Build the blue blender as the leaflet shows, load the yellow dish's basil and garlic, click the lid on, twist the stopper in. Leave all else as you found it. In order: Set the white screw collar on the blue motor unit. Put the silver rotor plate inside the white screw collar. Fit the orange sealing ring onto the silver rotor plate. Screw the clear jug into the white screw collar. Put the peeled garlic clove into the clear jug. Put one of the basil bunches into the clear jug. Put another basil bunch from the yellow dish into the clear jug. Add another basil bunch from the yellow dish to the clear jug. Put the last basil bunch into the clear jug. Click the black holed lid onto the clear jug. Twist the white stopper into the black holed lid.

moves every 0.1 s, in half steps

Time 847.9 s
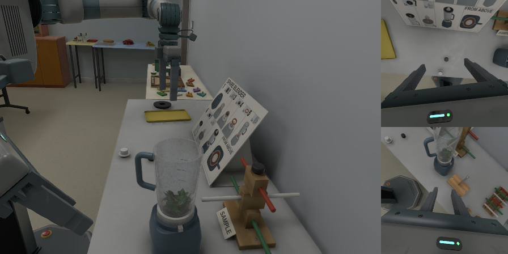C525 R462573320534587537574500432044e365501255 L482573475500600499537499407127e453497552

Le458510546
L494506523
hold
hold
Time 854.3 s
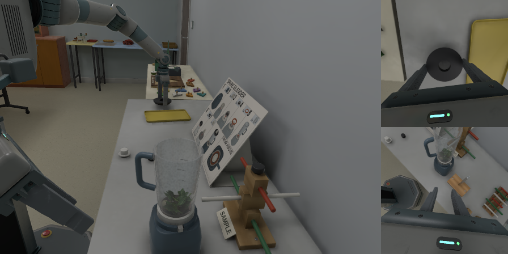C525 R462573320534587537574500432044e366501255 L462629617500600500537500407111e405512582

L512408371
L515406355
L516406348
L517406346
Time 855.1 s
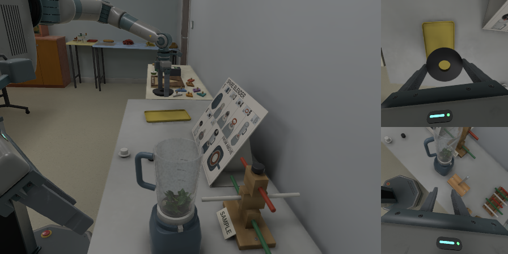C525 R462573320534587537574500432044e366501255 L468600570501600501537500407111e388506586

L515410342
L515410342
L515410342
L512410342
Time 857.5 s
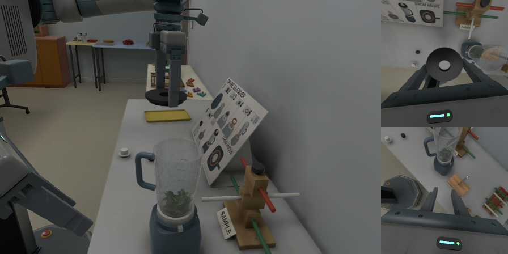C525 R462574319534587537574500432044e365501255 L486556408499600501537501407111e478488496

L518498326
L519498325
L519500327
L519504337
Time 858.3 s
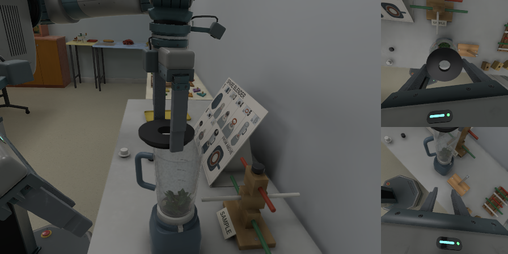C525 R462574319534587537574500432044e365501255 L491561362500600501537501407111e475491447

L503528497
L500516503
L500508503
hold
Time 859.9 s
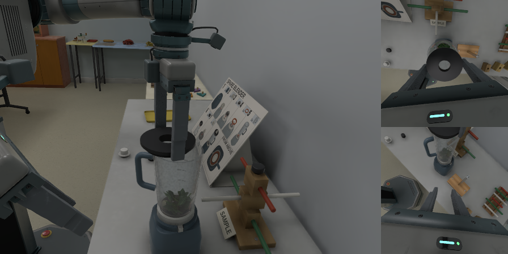C525 R462574320534587537574500432044e365501255 L492564363500600500537500407111e475494447

L520508516494500513500
L525512520492500519500
L523512516490500518500
L520508514494500513500
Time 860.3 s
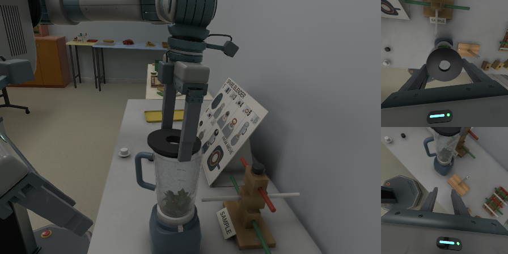C525 R462574320534587537574500432044e365501255 L496566365491600496537500407111e476498449

L515506510
L512502507500500500500
L508502506501500496500
L505502507501500493500
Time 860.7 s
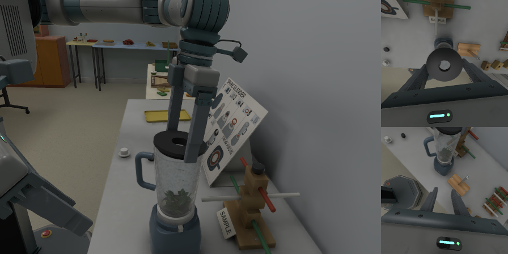C525 R462574319534587537574500432044e365501255 L498567366489599495537500407111e476499449

L503502505502500491500
L499504504504500488500
L496506502506500487500
L493506499506500487500
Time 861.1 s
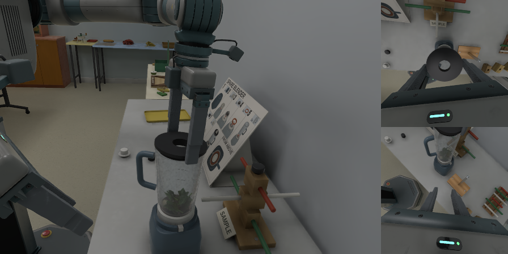C525 R462573320534587537574500432044e365501255 L498568366494600497537500407111e476498450

L491506498504500488500
L492504501
hold
hold
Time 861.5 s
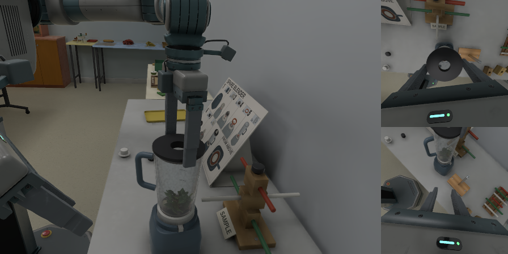C525 R462574319534587537574500432044e365501255 L497569365500600499537500407111e476497449

hold
hold
L497502503
L497506503
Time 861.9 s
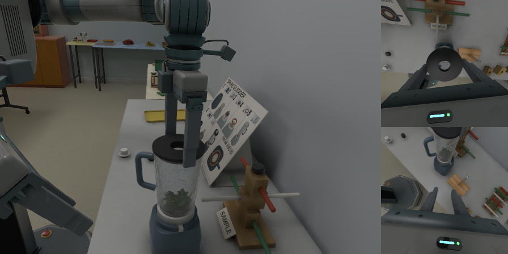C525 R462574320534587537574500432044e365501255 L497569365500600499537500407111e476497449

L497510503
L497512503
L497516503500500500500
L497520503
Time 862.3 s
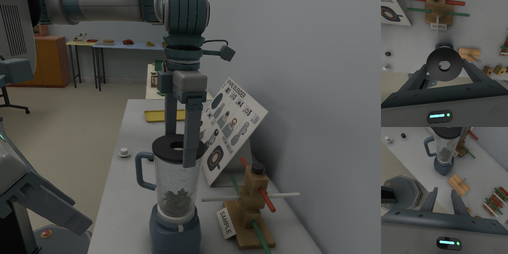C525 R462573320534587537574500432044e365501255 L497569365500600500537500407111e476497449

L497524503
L497526503
L497526503
hold
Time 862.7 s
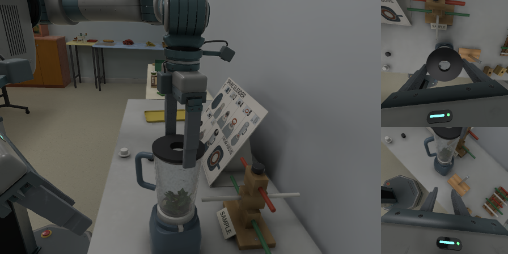C525 R462573320534587537574500432044e366501255 L497570365500600500537500407111e476498448

hold
L497512503
L497500503
L496498505
L496498505500500500517
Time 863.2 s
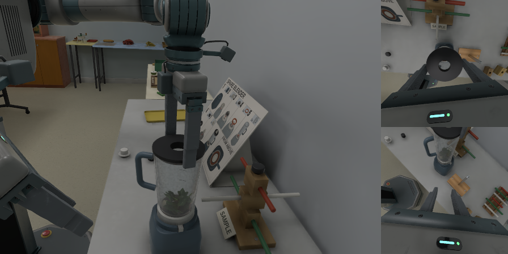C525 R462574319534587537574500432044e366501255 L498570365500600500537500407111e476498448

hold
hold
hold
hold
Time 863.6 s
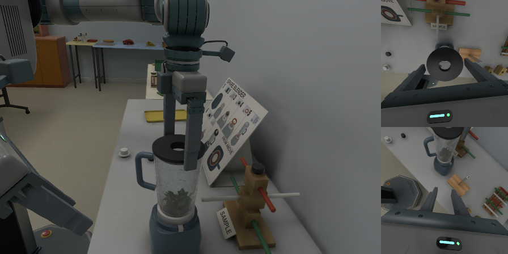C525 R462573320534587537574500432044e365501255 L497570366500600500537500407128e476497449

hold
R485504521 L499476502
R469510542 L499452504
R450518568499502502500 L498428519500502497500
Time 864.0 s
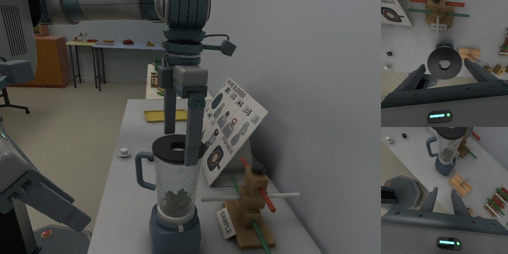C525 R460575323534587537574500432044e365501255 L497566366500600500537500407128e476496449

R441524581 L498422540498504496500
R456534580499502502500 L504436578499510492500
R478542568e551502508 L506458613500516490500
R500552557497502503500e569500510 L509478641501522486500
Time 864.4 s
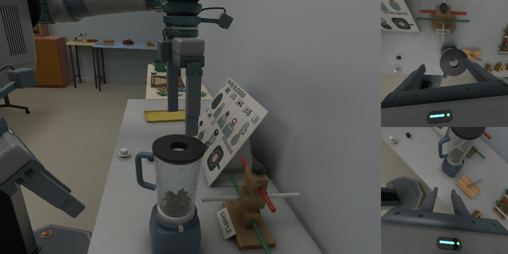C525 R453580334534587536573500431044e369502255 L498556378505600499531498405128e478489460

R511558556 L510488655501524486500
R513566560 L509492663501524486500
R510570567499502502500 L508492664501524486500e494486663
R506576578 L507492663503524484500
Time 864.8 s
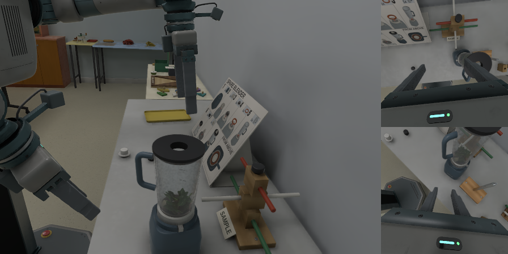C525 R456591344532588534572500431044e382504257 L500555403514599498518496402128e479486486

R505582592499502502500 L507494663503524484500
R501586609 L508494664503524484500
R499588628497502500500e636584567 L508494664501524486500
R490586649497502500500e646600590 L508494664501526486500
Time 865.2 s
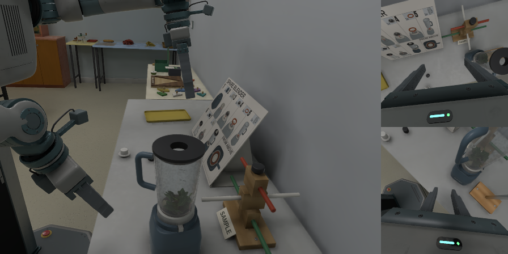C525 R456606361532589533572500430044e401513265 L502554429523597496503496400128e474485513

R481580665e646610609 L508492664503524484500
R470568679499502502500e640622629 L508492664501524483500
R459556686e629624646 L507492663501524483500
R450538689e616620662 L505492662501524483500
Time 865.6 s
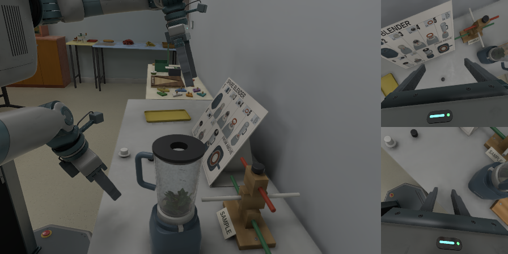C525 R452617390531590532571500430044e424532284 L504553456531595493489496401128e462488539

R442524682500502500500e603608672 L506492660503524484500
R439506670500502500500e584594672 L506492660503524484500
R436494654499502502500e570578668 L507492656501524486500
R438482636499502502500e556560659 L506494629500520487500
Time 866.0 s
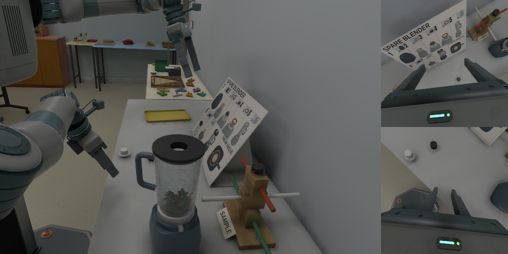C525 R442619417531590531570500429044e439548311 L505552482538592489475498403128e442492562

R442474618499502502500e545544648 L503494595500514490500
R447468596499502502500e534530629 L500496554
R453466580499502502500e527520615 L499496523503504497500
R457466568499502502500e522512603
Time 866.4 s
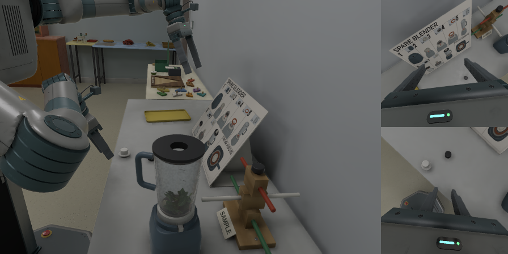C525 R434614433530591529569500428044e446554333 L506552491540591487470499405128e431495570

R461468561
R471476561499502502500
R484486567
R501502581499502502500
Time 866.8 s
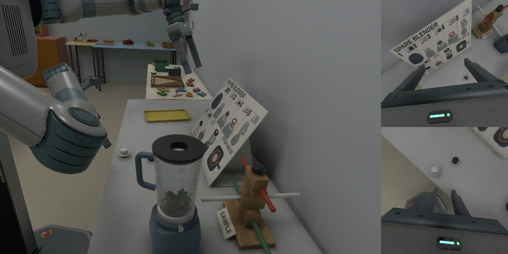C525 R430611444530591528568500427044e448556348 L506552491540591487470500405128e431495570

R514516597499502502500e504506593 L498498499
R526524604499502502500
R529530604499502502500
R524536587
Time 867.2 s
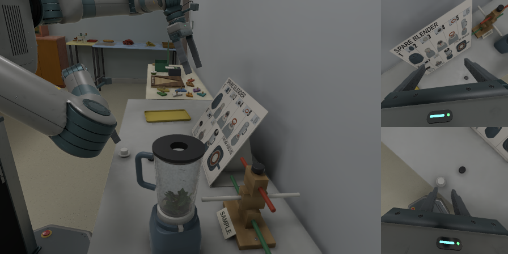C525 R434615461529592526568500426044e448558363 L506552491540591487470500405128e431495570

R517544565
R510540539
R505532517
R501520506
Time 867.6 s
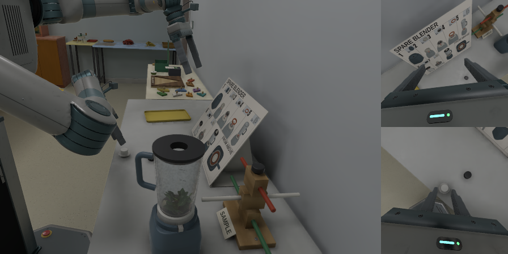C525 R436621467529592526567500426044e446560370 L506552491540591487470500405128e431495570

hold
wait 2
R497500497
hold
hold
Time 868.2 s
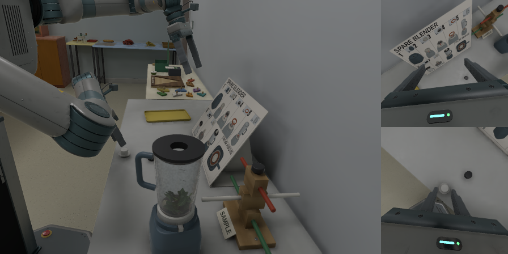C525 R436622467529592527567500426044e446561370 L506552491540591487470500405128e431495570

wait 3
R497498497 L497496495
L496496492
R498498496
hold
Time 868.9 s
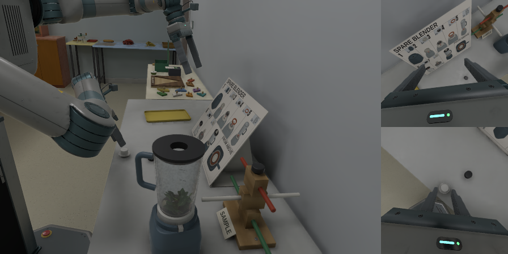C525 R436622467529592527567500426044e446561370 L506552491540591487470500405128e432495570

hold
hold
R505506507
R511518512
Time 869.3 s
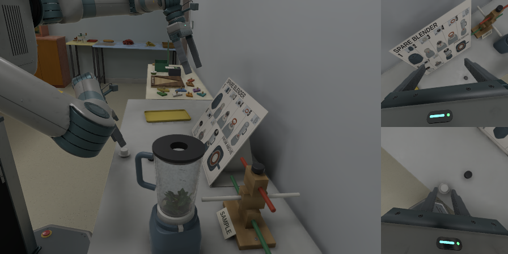C525 R437623467529592527567500426044e446561369 L506552491540591487470500405128e432495570

R517530517
R520540516
R515544513
R511546506e492512506
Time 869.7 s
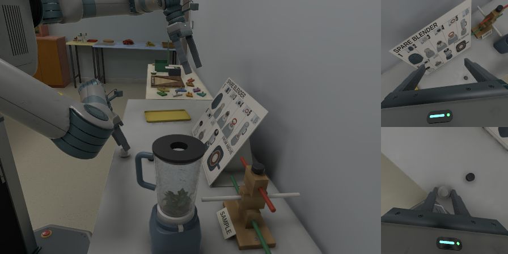C525 R440629470529592526567500426044e444563371 L506552491540591487470500405128e432495570

R504538501
R501528498
R498516499
hold
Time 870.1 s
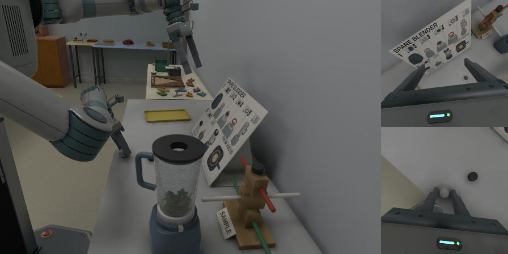C525 R440634470529592527567500426044e444565371 L506552491540591487470500405128e432495570

hold
R498498499500500500479
hold
R498498499
hold
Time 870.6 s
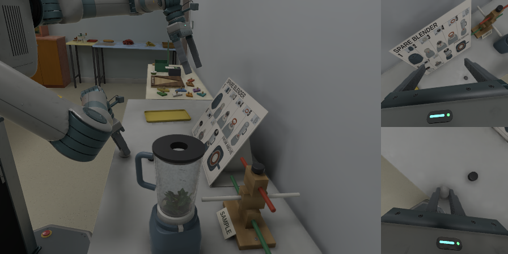C525 R440635470529592527567500426029e443565371 L506552491540591487470500405128e432495570

R497498497500500500492
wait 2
R498482499
R500464497
R508438484
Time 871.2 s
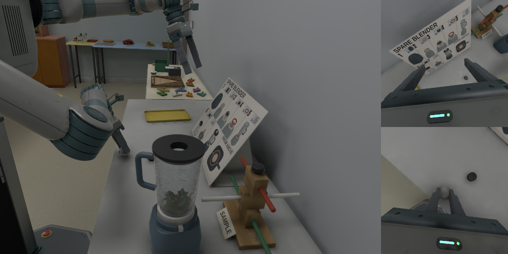C525 R440632470529592527567500426029e444564371 L506552491540591487470500405128e432495570

R518420463
R535406435
R544400415
R554396399e540422401
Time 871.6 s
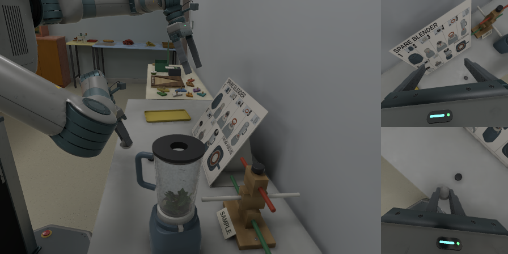C525 R446617460529592527568500426029e449557363 L506552491540591487470500405128e432495570

R556394393e536414393
R557392392
R557392392
R557392392
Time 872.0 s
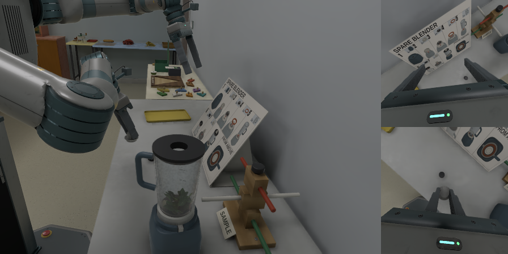C525 R456600443529592527568500426029e454543344 L506552491540591487470500405128e432495570

R557392392
R556392391
R556392391e487404386
R556392391
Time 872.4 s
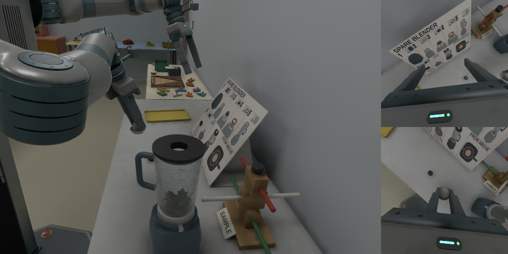C525 R465583425529592527567500426029e454529325 L506552490540591487470500405128e432495570

R556394393
R555398395
R553402396
R554410399
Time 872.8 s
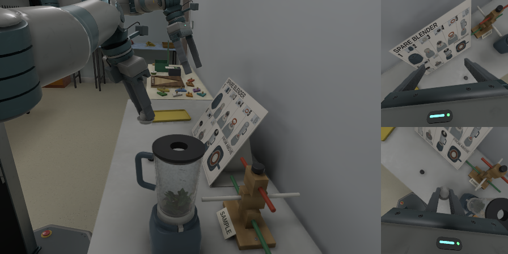C525 R474567409529592527568500426029e448515308 L506552491540591487470500405128e431495570

R552416401
R557422392
R564426377e440454418 Le504502498
R571438362
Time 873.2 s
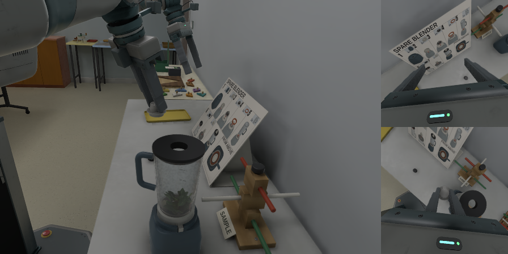C525 R484554391529592527568500426029e440507295 L506552491540591487470500405128e431495570

R575458355
R569482365
R559504386 L498498499
R540522422
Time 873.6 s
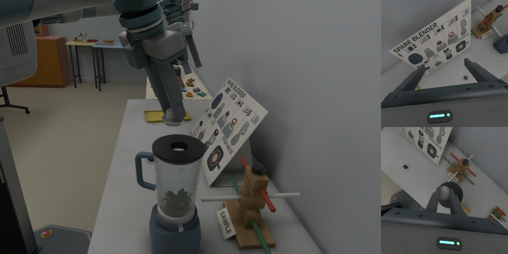C525 R495552370528592527568501426029e430505284 L506552490540591487470500405128e431495570

R523534456
R508534481
R501528493
R498516499
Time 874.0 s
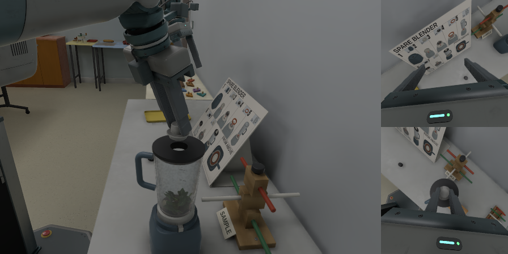C525 R498557366529592527567500426029e427509282 L506552491540591487470500405128e431495570

R498508499
hold
hold
hold
R498508499492500506500
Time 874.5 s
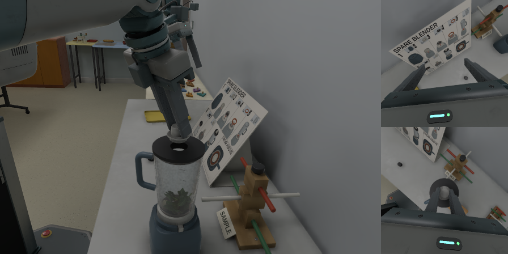C525 R498558366529592527567500426029e427509282 L506552491540591487470500405128e431495570

R501516498485500516500
R503522500478500524500
R503520500477500525500
R503514503482500519500
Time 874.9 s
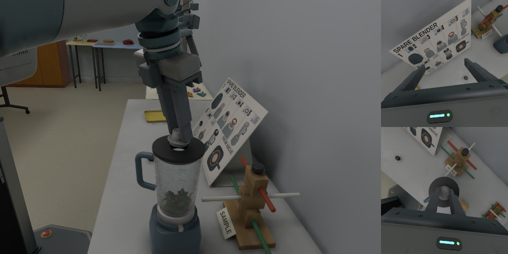C525 R498560366521596519568500426029e434507288 L506552490540591487470500405128e431495570

R502508504
R502502504496500502500
R500500503503502497500
R498502499509500489500
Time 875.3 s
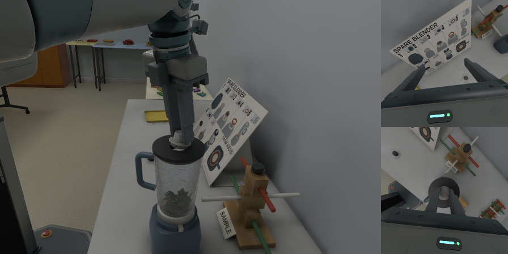C525 R499562367515598513567500426029e437506291 L506552491540591487470500405128e431495570

R497502497515500484500
R494506495519500480500
R494506495521500478500
R492506494517500483500
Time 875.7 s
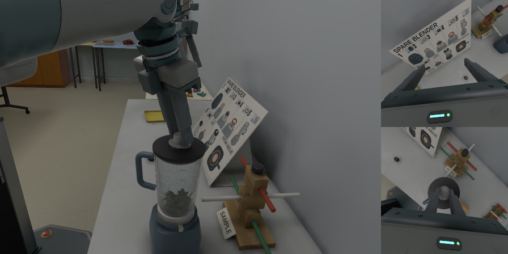C525 R499563367525594522567500426029e431510285 L506552491540591487470500405128e431495570

R494506495512500489500
hold
hold
hold
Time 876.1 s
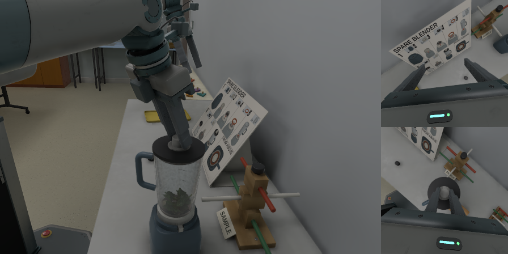C525 R498564366529592527567500426029e427513282 L506552490540591487470500405128e431495570

R497500500
hold
hold
hold
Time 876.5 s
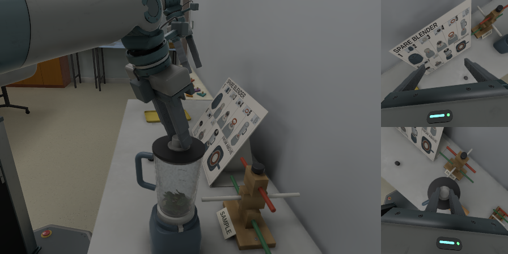C525 R498564366529592527567500426029e427513282 L506552490540591487470500405128e431495570

R498504499500514500490
R498506499500528500500e506496505
R498508499500548500500
R500510497500560500500
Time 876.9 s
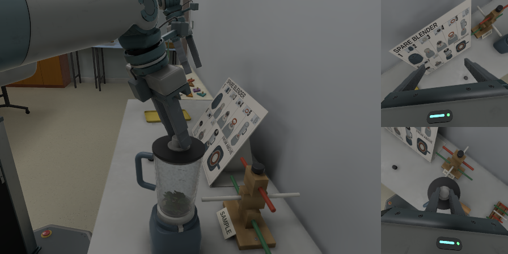C525 R498564366533592523558500418028e427512282 L506552491540591487470500405128e431495570

R500512497500570500500
R498514496500574500500
R498514496500576500500
R498516496500576500500
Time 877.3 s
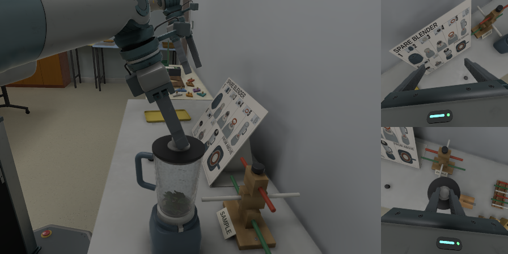C525 R499564366539592509522500402028e431512286 L506552491540591487470500405128e432495570

R498518496500576500500
R498520496500576500500e542508547
R498520496500574500500
R497522495502572501500
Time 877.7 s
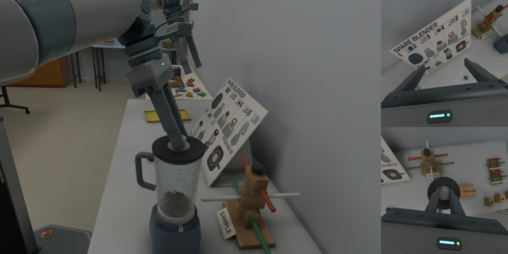C525 R499564365539592492481500402028e438512293 L506552491540591487470500405128e432495570

R497522495502566501500
R497522495502562501500e531504544
R495522496502554501500e528486538
R497522497502550501500e525472533
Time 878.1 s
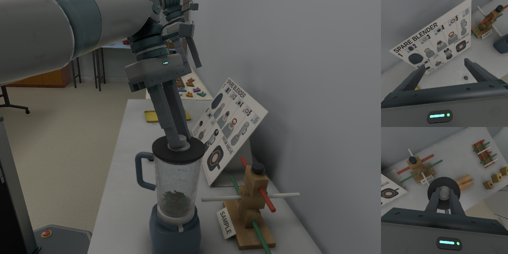C525 R498564365534592479448500414028e443511300 L506552491540591487470500405128e432495570

R497520497502544501500e523462532
R497520497502540501500e520462526 Le501496498
R495520496502536501500e515462525
R495520496502532501500e512474520
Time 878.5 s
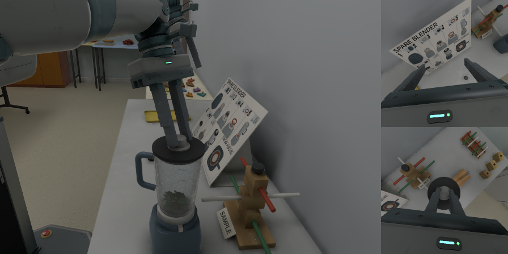C525 R498564365529592472430500428028e447503305 L506552491540591487470500405128e432495570

R495520496502530501500e512488520
R497520497502528501500e512492520
R497520497502522501500e509494515
R500500497500500500500e500500500
